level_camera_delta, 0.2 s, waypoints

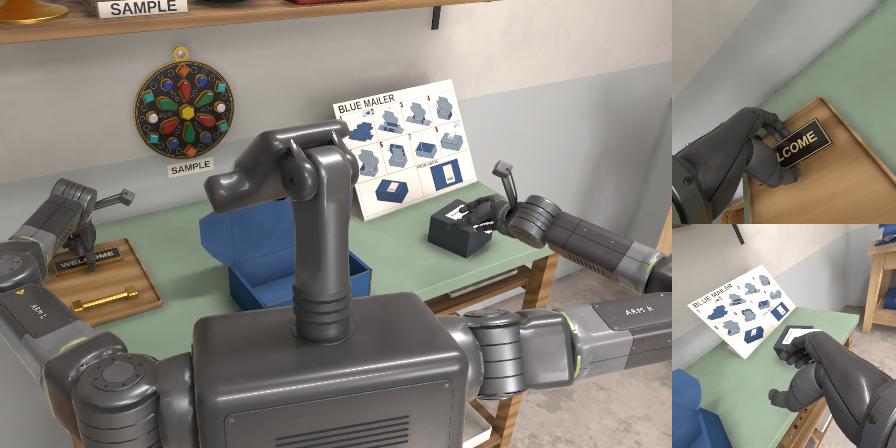R 272 601 1064, -69 57 45, 55 1 84, 50, tips 15 14 124, 21 79 125, 4 79 125, -13 80 121, -28 81 109. L -516 750 1104, 0 100 0, 51 0 -86, 49, tips 15 -12 125, 24 -76 125, 6 -74 125, -10 -41 66, -21 -39 60. Base. Camera 1569, 2 51 86, 100 -4 0

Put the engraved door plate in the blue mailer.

R500500500500500500499t500500500i500499500r500500500l500500500 L500501499500500500482t502478497i499510499m500508497r500500498l500500498 B500500500
